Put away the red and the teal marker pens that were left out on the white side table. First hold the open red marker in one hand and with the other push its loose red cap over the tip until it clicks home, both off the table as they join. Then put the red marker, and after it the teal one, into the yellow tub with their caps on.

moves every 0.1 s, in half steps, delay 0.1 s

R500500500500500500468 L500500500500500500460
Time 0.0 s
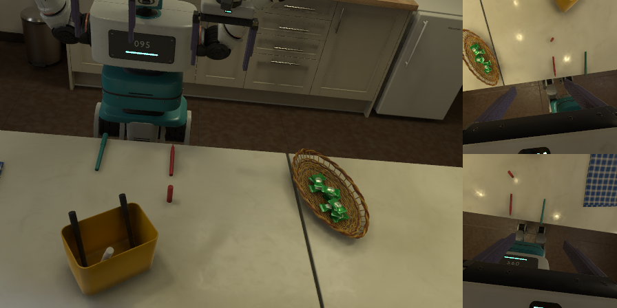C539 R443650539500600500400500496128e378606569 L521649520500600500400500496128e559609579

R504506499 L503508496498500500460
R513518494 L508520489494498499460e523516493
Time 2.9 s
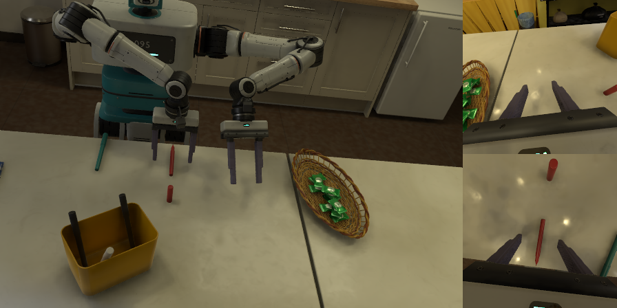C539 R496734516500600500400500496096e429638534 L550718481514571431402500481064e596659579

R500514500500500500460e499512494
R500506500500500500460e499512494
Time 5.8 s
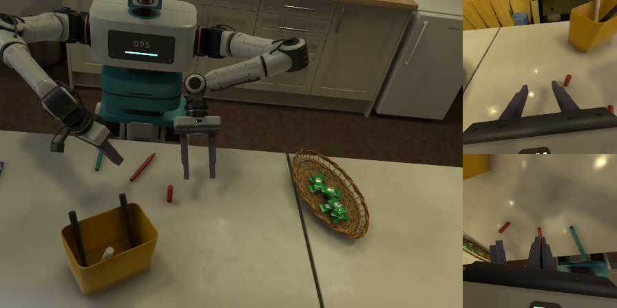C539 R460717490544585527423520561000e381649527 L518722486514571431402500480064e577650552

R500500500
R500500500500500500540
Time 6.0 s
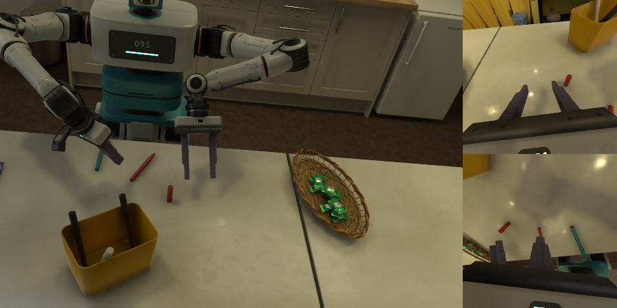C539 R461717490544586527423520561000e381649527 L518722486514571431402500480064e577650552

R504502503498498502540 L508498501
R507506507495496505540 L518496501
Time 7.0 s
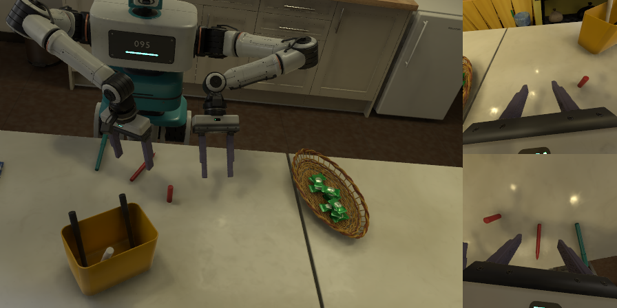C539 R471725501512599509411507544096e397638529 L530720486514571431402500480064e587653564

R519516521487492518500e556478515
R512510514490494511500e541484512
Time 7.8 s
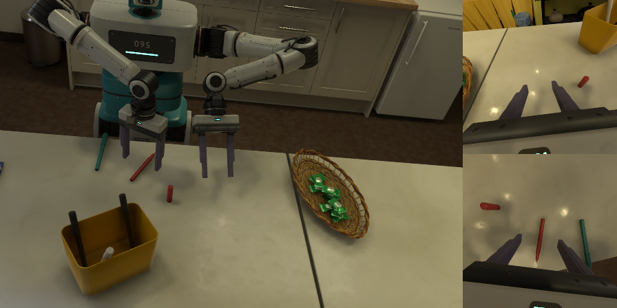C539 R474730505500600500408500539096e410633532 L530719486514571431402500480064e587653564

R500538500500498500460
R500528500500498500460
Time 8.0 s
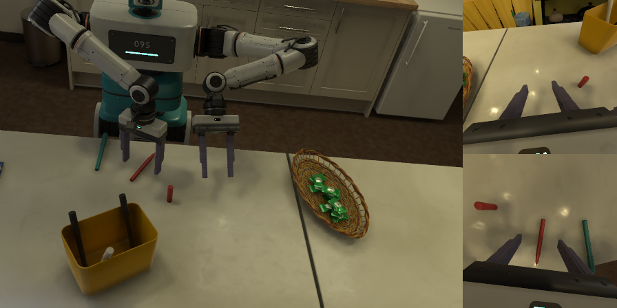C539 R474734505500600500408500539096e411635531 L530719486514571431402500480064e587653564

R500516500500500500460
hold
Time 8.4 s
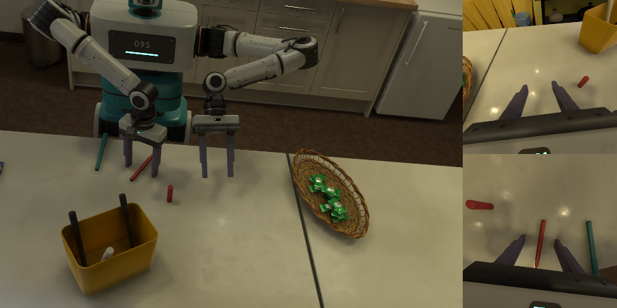C539 R474737505500600500408500538066e412637530 L530719486514571431402500480064e587653564

R500500500500500500460
R500500500500500500460
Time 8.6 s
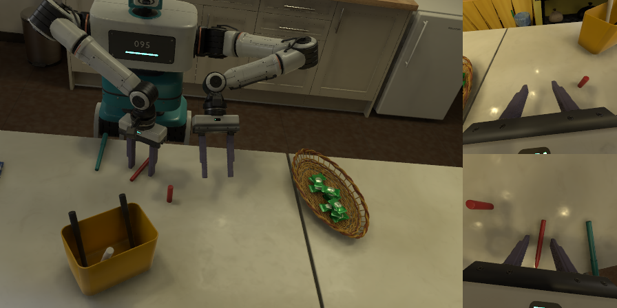C539 R474737505500600500408500538055e412637530 L530719486514571431402500480064e587653564

R500500500500500500460
R500500500500500500476
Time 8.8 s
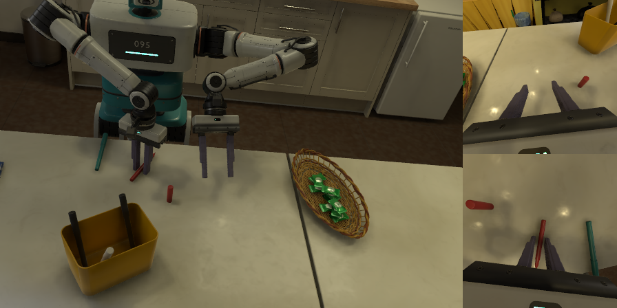C539 R474737505500600500408500538014e412637530 L530719486514571431402500480064e587653564

hold
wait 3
R500486498500500498508
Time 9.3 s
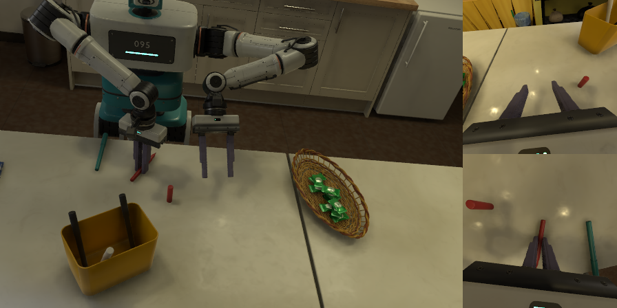C539 R474737505500600500408500538011e412637530 L530719486514571431402500480064e587653564

R501470494500502498500
R500446488503504496500
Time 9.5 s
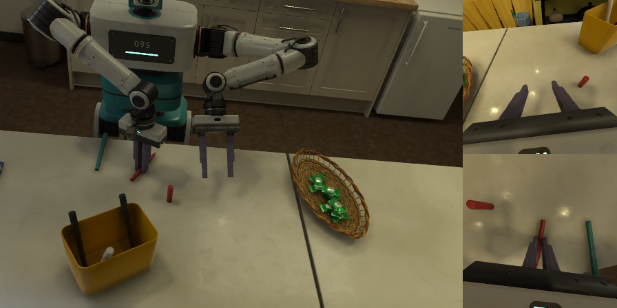C539 R475736505500600500408500538011e411637530 L530720486514571431402500480064e587653564

R498428484505506495500e482478511
R491430478507510493500
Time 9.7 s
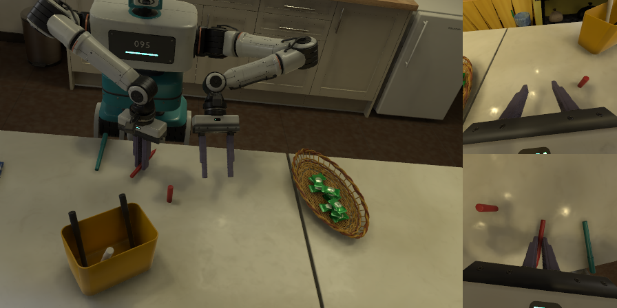C539 R475730504502600501408501539011e409635531 L530719486514571431402500480064e587653564

R481448477510514489500 L500500500
R470472473513516484500
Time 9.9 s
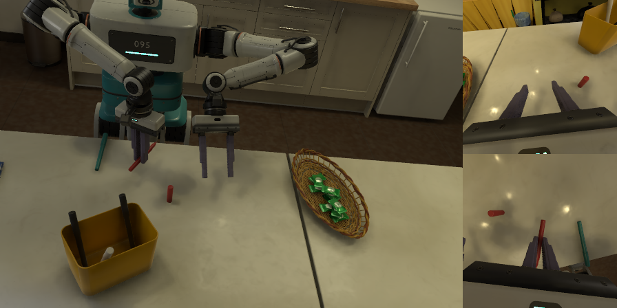C539 R474722501505600503410503543012e407633532 L530719486514571431402500480064e587653564

R462488472515520480500 L496502499
R458496471518522478500 L486502500
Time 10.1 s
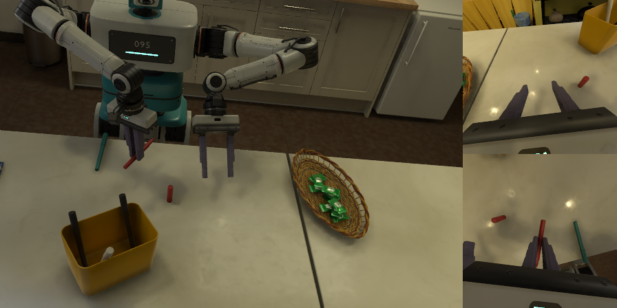C539 R470719498511599507413506549012e401634531 L530719486514571431402500480064e587653564

R458498469517522480500 L471504502
R458498469515524480500 L443508503e454480446
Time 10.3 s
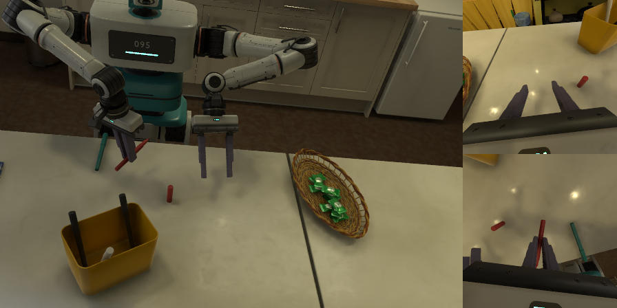C539 R466718495520597513418510557012e393637530 L529720486514571431402500480064e586653563

R458496469515524480500 L416512505
R454496469515522480500 L400514507
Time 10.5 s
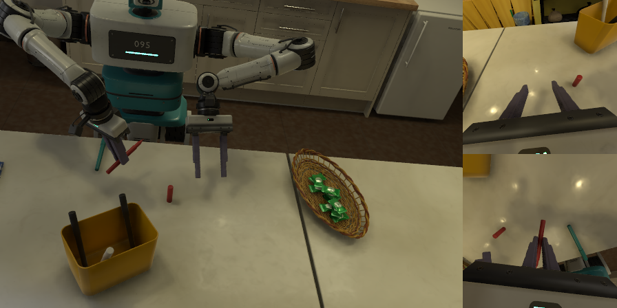C539 R461718492529594516425512565012e386641529 L523721487514571431402500480064e582651557

R458496469517522480500 L398516506
R464494472518522478500 L411518498
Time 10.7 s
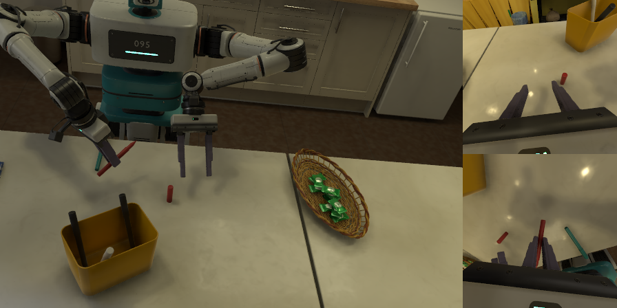C539 R456717488538591519432514572012e380644529 L512722488514571431402500480064e572649548

R467492475516522478500 L431518487
R479492481515522480500e469524505 L458514481
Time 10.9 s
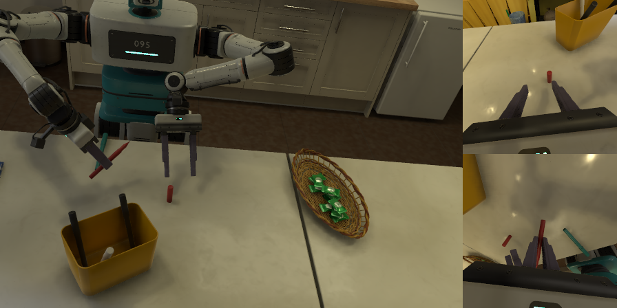C539 R452717485547586521439514578012e375649529 L502724488514571431402500480064e562650540

R490492484515522480500e475520506 L485510481
R498490488515522480500 L498506488
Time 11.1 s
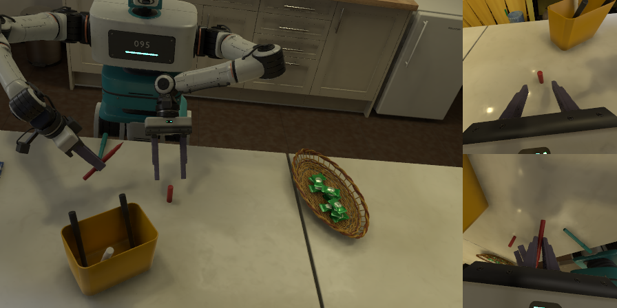C539 R449716482556580522447514584012e371651530 L497726485515571431402501480064e557651537

R498490490515520482500
R497492493510514487500
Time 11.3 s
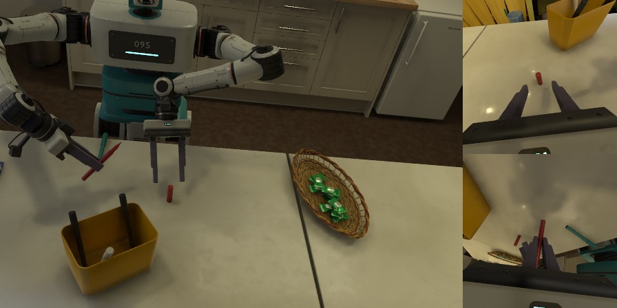C539 R449715481563574521456512589012e368654531 L496727484514571431402500480064e556651536

R501496496505508491500
R500498498503504496500
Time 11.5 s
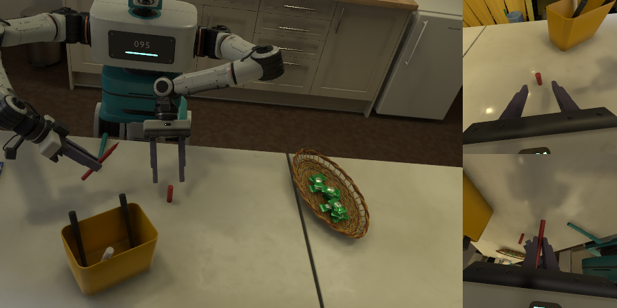C539 R448714480569570521462510592012e366656531 L496727484514571431402500480064e557651536

hold
hold
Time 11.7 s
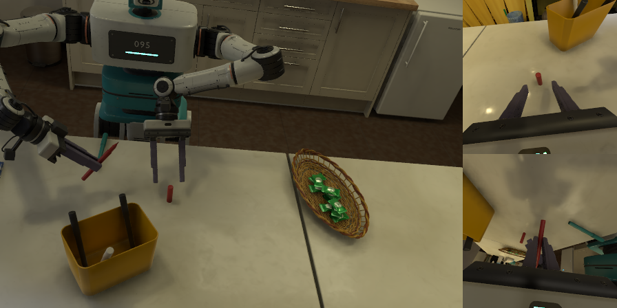C539 R448713480570568520464510593012e366657532 L496727484514571431402500480064e557651536

R502500500500500500500
R502500500500500500490 L500500498
R500498500503502496500 L502504488e498496500
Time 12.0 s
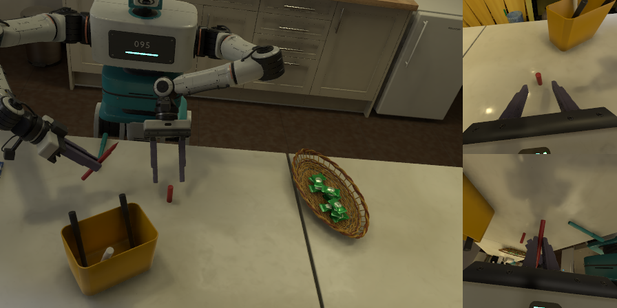C539 R448713480570568520464510593012e366656532 L496727484514571431402500480064e557651536

R498496498505508493500 L503508478500500500476
R497494491510514487500 L505510464
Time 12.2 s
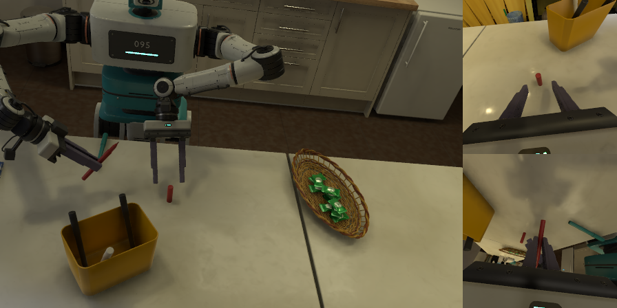C539 R449713480571568520464510593012e365657532 L497727483514571431402500480064e556651536

R498492490513518484500 L509514457
R498492488515520482500 L507510465
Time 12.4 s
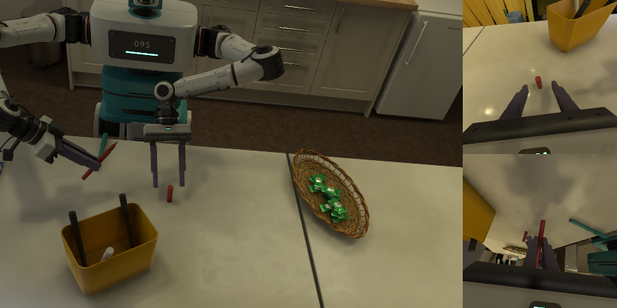C539 R448713479575564519470508595011e364658532 L497728479514571431402500480053e556652536

R498490490515518482500 L505502481
R497492491510514485500 L501498492
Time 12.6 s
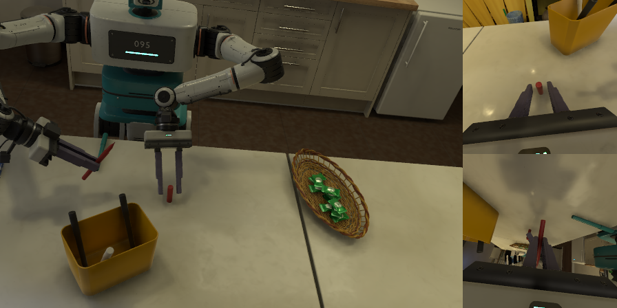C539 R448712478580557516477504597011e361661533 L498729475514571431402500480040e557653536

R499496496505510491500
R500498498
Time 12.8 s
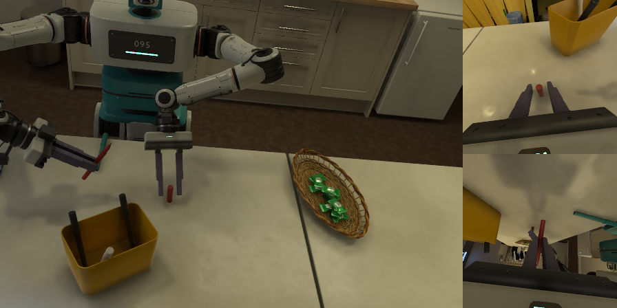C539 R448711477584552514483501599011e359663534 L498729474514571431402500480040e557653536

hold
R500500500500500500500 L500500500500500500460
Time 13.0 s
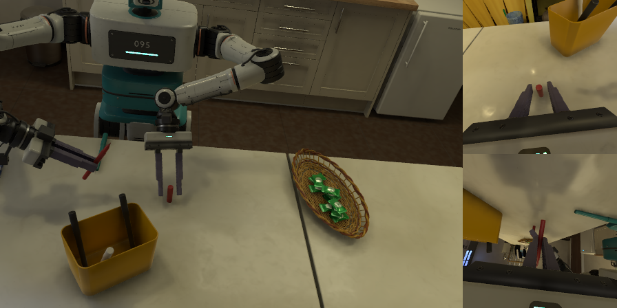C539 R448711477586550513485500599011e358663535 L498729474514571431402500480040e557653536

hold
hold
hold
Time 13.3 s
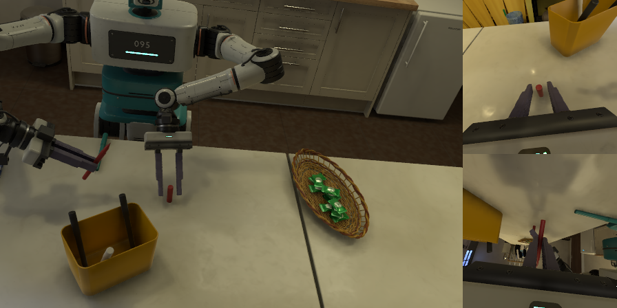C539 R448711476586550513485500599011e358663535 L498729474514571431402500480040e557653536

hold
hold
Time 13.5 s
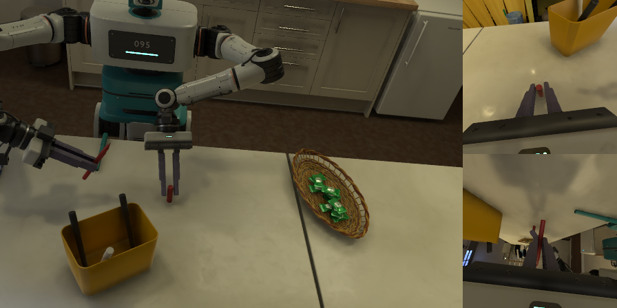C539 R448711477586550513485500599011e358663535 L498729474514571431402500480015e557653536

hold
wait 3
L500488500500500502500
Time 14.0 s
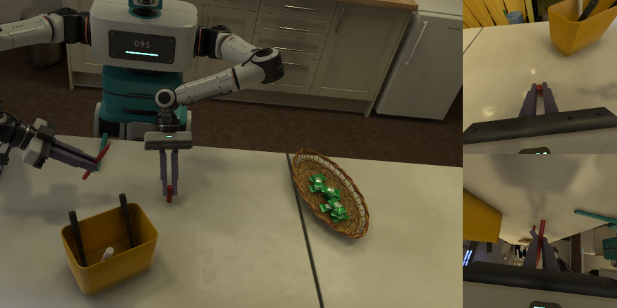C539 R448711477586550513485500599011e358663535 L498729474514571431402500480015e557653536

L498470500499500504500
L492446501499500508500
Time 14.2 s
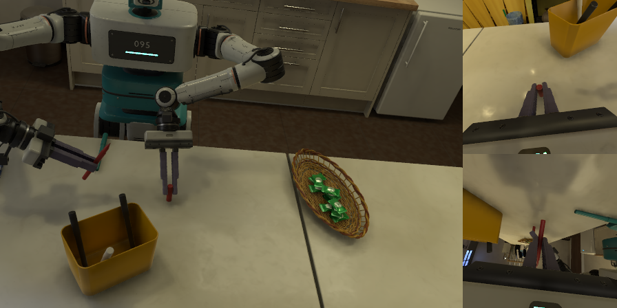C539 R448711476586550513485500599011e358663535 L498727474513571431402499480015e557653536

L481428503498500514500
L469418505497500518500
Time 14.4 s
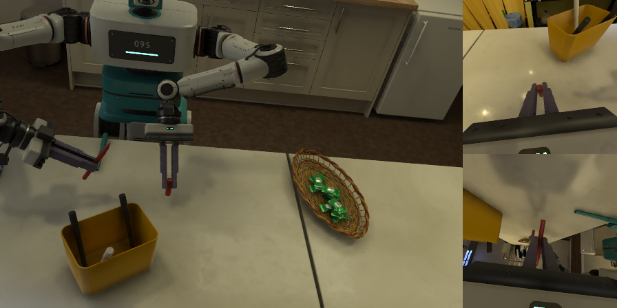C539 R448711476586550513485500599011e358663535 L497720474510571430402495480015e559650538

L459414506497500520500
L453414505496500524500
